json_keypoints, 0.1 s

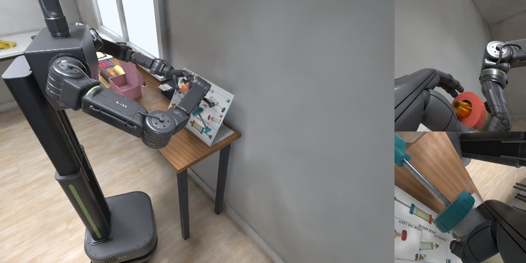R 531 -26 1113, 51 67 -54, -79 11 -60, 0, tips 13 31 101, 17 47 103, 4 35 98, -10 39 100, -23 54 91. L 489 16 1193, 21 -79 -57, -71 28 -65, 60, tips 12 -3 105, 20 -75 105, 5 -75 105, -8 -34 56, -18 -33 50. Base. Camera 283 -918 1725, 21 74 -64, 96 -27 0
{"right": {"points": [470.0, -106.5, 1177.9, 539.0, -27.4, 1118.8, 523.1, -25.2, 1106.8], "thumb": [13.3, 31.1, 101.3], "index": [17.0, 46.8, 102.9], "middle": [4.2, 34.8, 97.8], "ring": [-9.8, 39.5, 99.7], "little": [-23.3, 54.1, 90.9]}, "left": {"points": [464.1, 110.8, 1261.3, 460.6, 26.8, 1166.8, 517.2, 4.4, 1218.4], "thumb": [12.5, -2.9, 104.8], "index": [20.0, -75.3, 105.4], "middle": [5.0, -75.4, 105.4], "ring": [-8.2, -33.7, 55.7], "little": [-17.8, -32.8, 50.4]}, "base": [0.0, 0.0, 0.000]}

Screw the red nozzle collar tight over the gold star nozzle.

{"right": {"points": [468.9, -101.6, 1180.4, 538.6, -25.7, 1118.2, 522.8, -24.0, 1105.9], "thumb": [12.4, 51.0, 93.3], "index": [17.4, 38.2, 100.7], "middle": [4.2, 33.1, 96.8], "ring": [-9.5, 37.5, 99.0], "little": [-23.0, 53.4, 90.9]}, "left": {"points": [456.7, 115.5, 1256.0, 458.5, 28.8, 1164.1, 519.2, 14.7, 1212.5], "thumb": [12.6, -4.1, 104.8], "index": [20.1, -73.4, 105.4], "middle": [4.9, -73.1, 105.4], "ring": [-8.2, -33.5, 55.8], "little": [-17.6, -32.8, 50.7]}, "base": [0.1, 0.0, 0.000]}
